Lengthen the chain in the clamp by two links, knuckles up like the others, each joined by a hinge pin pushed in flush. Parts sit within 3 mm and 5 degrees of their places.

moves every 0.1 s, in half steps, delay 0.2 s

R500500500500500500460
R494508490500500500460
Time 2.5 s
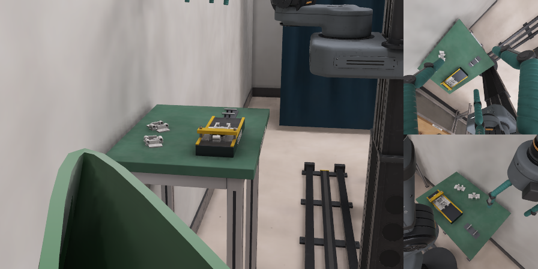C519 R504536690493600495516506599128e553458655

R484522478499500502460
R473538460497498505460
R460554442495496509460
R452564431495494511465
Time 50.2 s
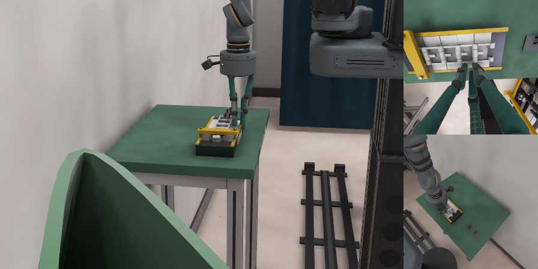C519 R524612614500600500451500587016e532480611

R520490497
R517488497
R509490500
R504494500
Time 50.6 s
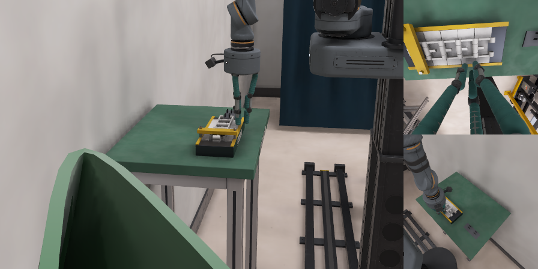C519 R527610613499600500451500587016e536478610

hold
hold
R500500500
hold
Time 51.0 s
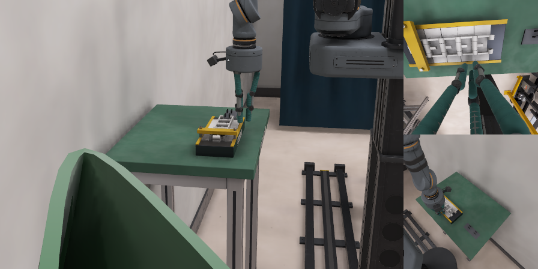C519 R528609613500600500451500587016e537477610

hold
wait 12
R498474499499500502540
R494446499502500505540e524448492
R482424504506500519540e616450454
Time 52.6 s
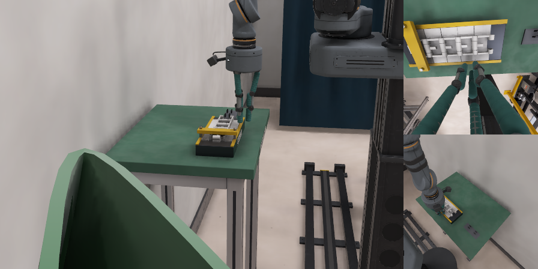C519 R528609613500600500451500587016e537475610

R472412506510500532540
R464398509515500537540
R461396511515500537540
R469426509511500526536
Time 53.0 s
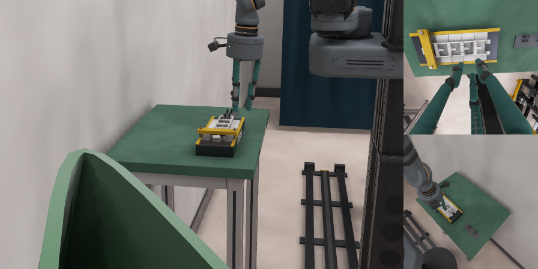C519 R524596614488599503451491587044e554465603

R479468505505500512500
Re524510492
R495500502
Re521512495
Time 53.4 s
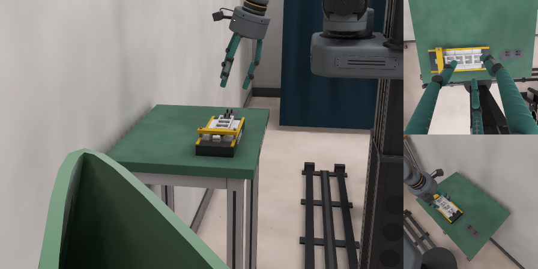C519 R519583615471595509454478586076e565460598

Re522512493
hold
hold
hold
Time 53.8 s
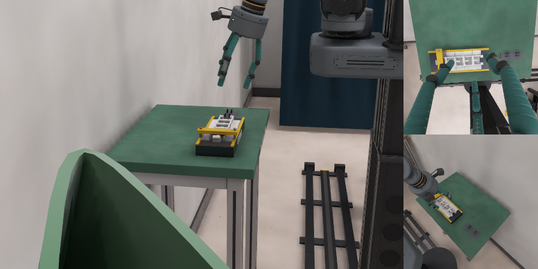C519 R518583615471595510454478586085e565460598

hold
hold
hold
hold
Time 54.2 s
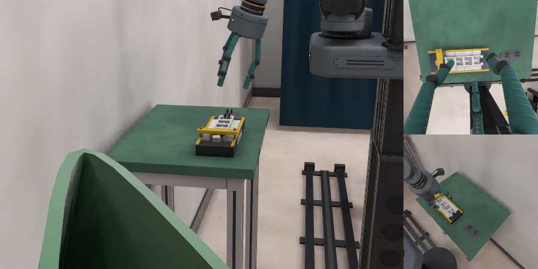C519 R518583615472595510454478586085e565460598

hold
hold
hold
hold
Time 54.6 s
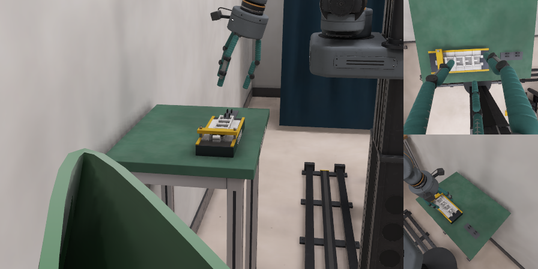C519 R518583615472595510454478586085e565460598

hold
hold
hold
hold
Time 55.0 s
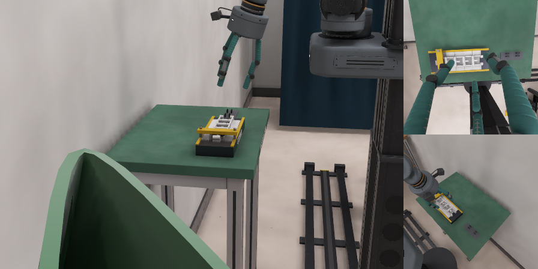C519 R518583615472595510454478586085e565460598

hold
hold
hold
hold
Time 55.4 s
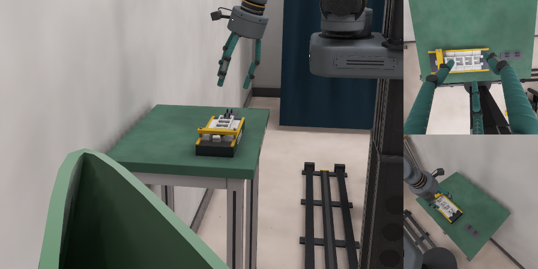C519 R518583615472595510454478586085e565460598

done
